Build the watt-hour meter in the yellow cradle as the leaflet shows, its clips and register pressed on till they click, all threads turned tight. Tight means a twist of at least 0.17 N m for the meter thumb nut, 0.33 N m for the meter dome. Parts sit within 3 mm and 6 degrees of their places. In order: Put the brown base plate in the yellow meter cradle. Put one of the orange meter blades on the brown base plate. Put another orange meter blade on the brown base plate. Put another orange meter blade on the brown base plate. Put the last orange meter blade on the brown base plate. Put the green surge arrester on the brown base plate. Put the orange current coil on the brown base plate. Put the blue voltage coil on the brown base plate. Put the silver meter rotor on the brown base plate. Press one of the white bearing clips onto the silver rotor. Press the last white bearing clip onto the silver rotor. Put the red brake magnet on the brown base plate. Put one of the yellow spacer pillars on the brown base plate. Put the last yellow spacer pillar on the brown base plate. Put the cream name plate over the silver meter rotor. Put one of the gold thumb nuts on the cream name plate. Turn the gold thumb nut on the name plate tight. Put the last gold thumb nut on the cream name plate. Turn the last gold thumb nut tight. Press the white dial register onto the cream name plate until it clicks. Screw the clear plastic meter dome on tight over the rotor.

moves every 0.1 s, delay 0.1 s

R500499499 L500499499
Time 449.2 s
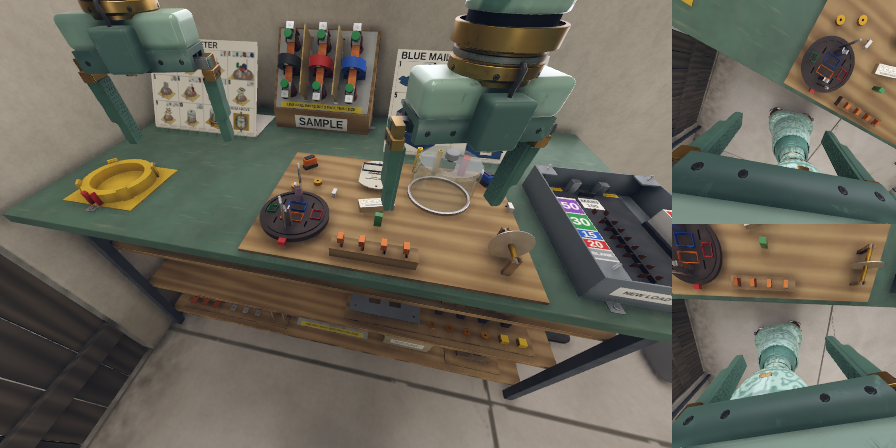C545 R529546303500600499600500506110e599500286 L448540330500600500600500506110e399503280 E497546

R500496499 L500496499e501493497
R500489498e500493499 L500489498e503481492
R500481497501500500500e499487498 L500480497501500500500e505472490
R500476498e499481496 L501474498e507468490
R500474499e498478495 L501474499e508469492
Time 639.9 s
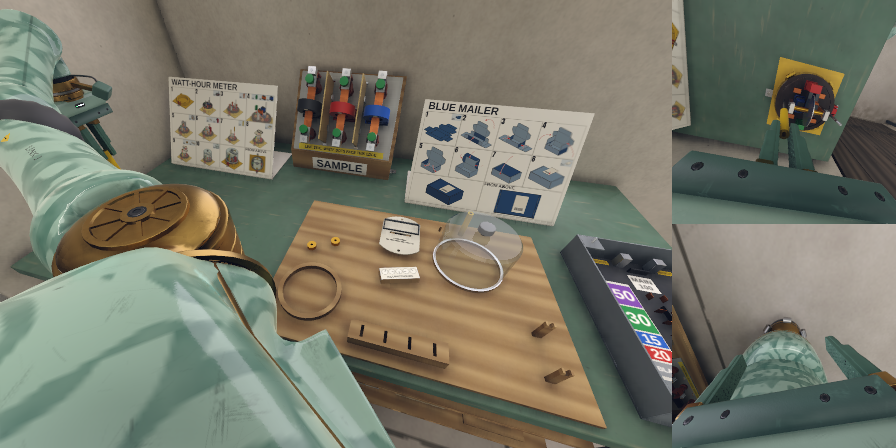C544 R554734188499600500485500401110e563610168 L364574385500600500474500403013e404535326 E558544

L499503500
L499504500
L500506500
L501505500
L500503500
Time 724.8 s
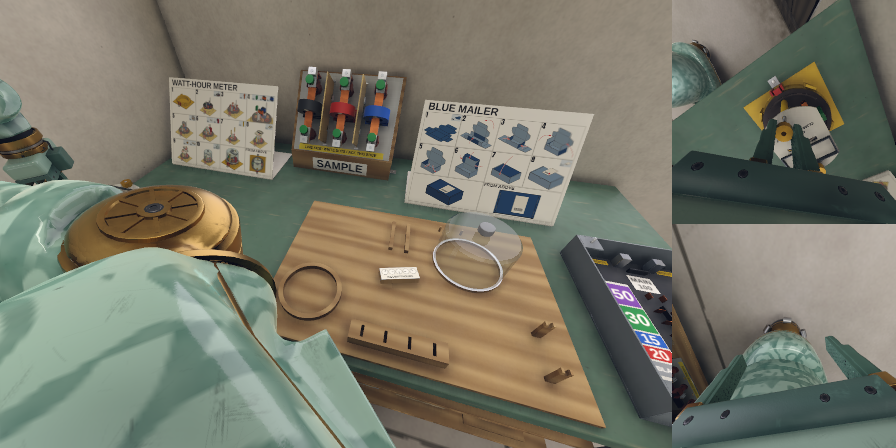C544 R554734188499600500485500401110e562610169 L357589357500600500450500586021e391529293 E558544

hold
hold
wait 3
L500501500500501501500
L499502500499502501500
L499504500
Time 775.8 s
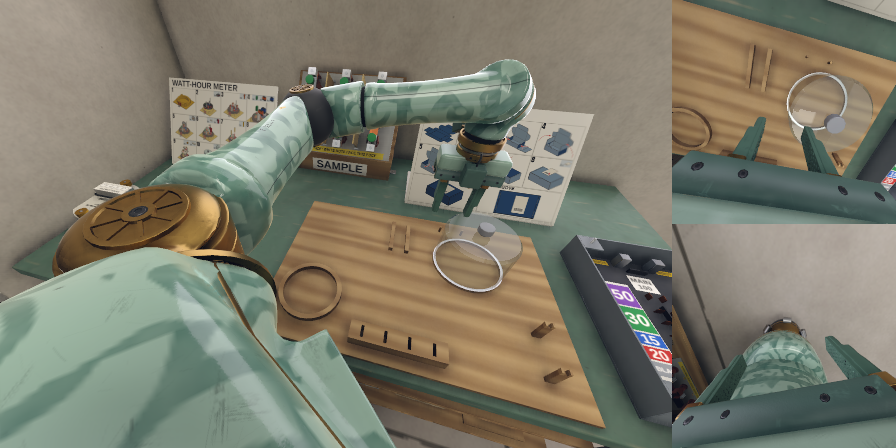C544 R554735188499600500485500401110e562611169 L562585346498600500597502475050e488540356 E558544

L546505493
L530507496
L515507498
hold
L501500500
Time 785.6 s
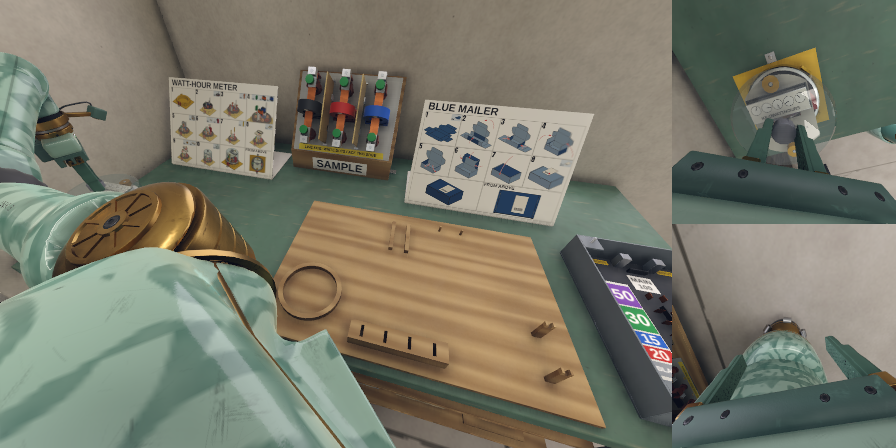C544 R554734188499600500485500401110e562610168 L360586371500600500561500421031e396550311 E558544

L500499500500555500500e503507503
L500499500501554500500
L500499500501547500500e500501499
L500499500501537500500
L500499500501523500500e499499499
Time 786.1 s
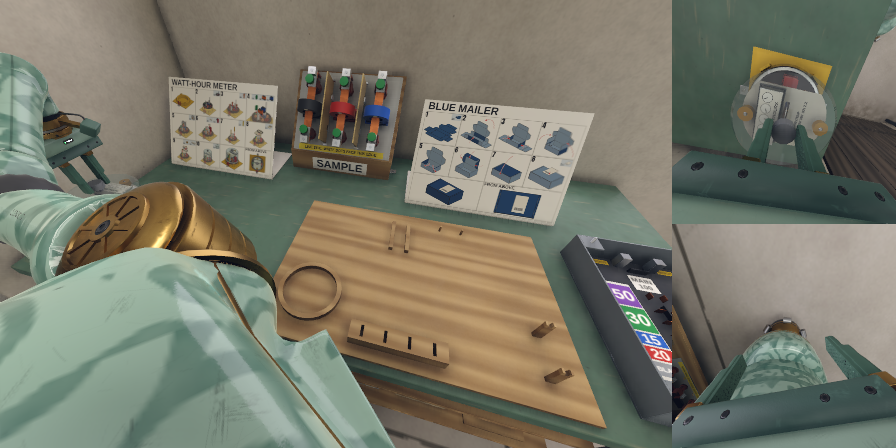C544 R554734188499600500485500401110e563610168 L360586371500600500467500406031e397553312 E558544

hold
hold
hold
L500500500500503500517
hold
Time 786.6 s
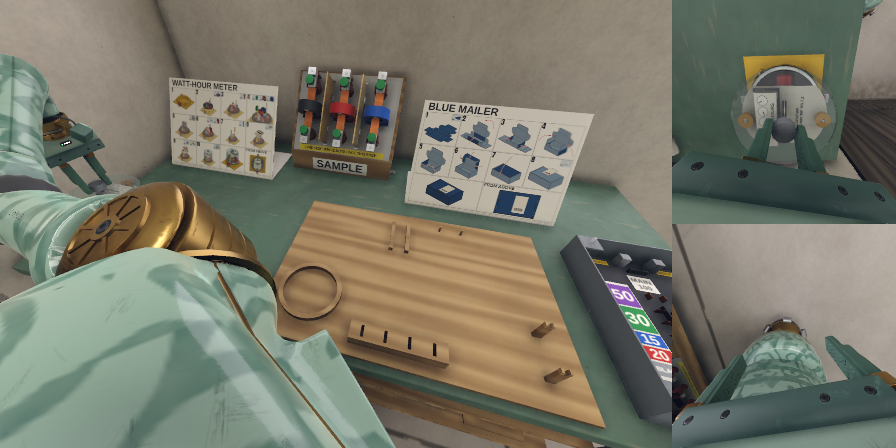C544 R554735189499600500485500401110e562610169 L360587371500600500450500413031e397553312 E558544

hold
hold
hold
hold
L500494500
L500488500500500500503
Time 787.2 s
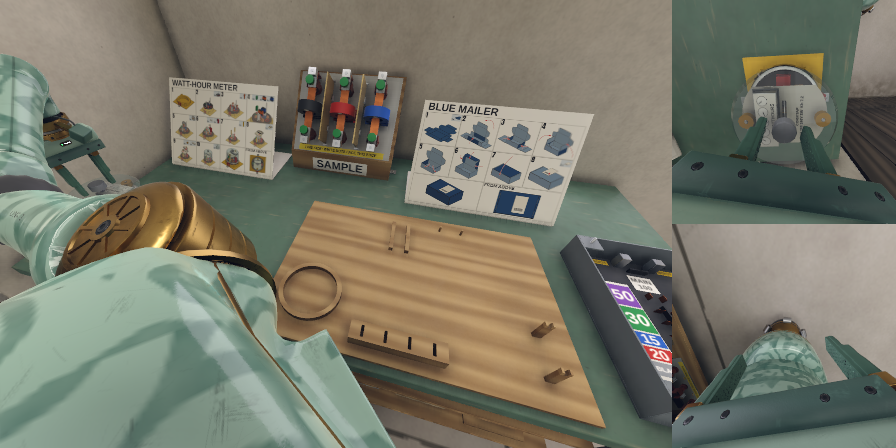C544 R554735188499600500485500401110e562610169 L360587371500600500448500414048e397553312 E558544

L501479498e496482495
L504473496500500500510e493475490
L511472490e491479483
L517473485500500500514
L522477481
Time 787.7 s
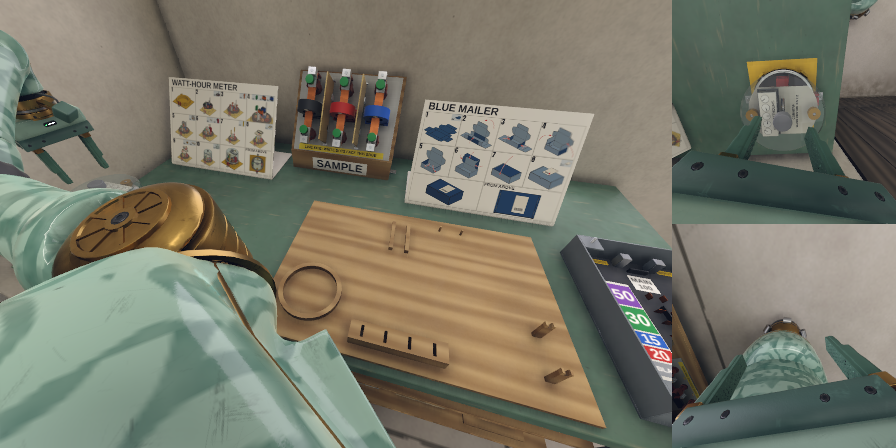C544 R554734188499600500485500401110e562610168 L363575369500600500448500414061e394544308 E558544

L524480479500500500505
L520486482
L513491488
L506496495
hold
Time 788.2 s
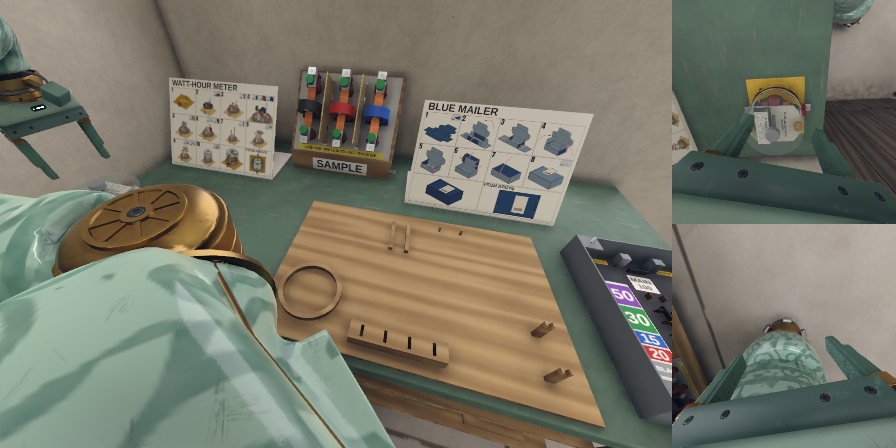C544 R554734189499600500485500401110e562610169 L373566360498600501448500414080e390536294 E558544

hold
hold
hold
hold
hold
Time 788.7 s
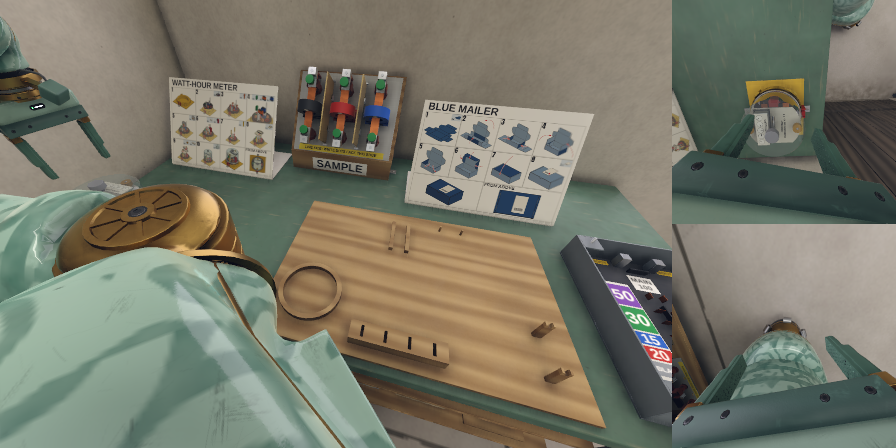C544 R554734188499600500485500401110e562610169 L374565360499600500448500414080e390535293 E558544

hold
hold
hold
hold
hold
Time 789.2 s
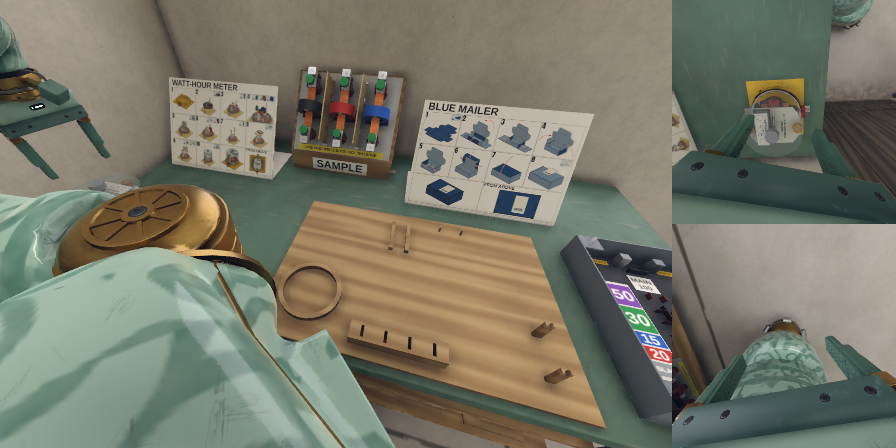C544 R554734188499600500485500401110e562610168 L374565360499600500448500414080e390535293 E558544

done
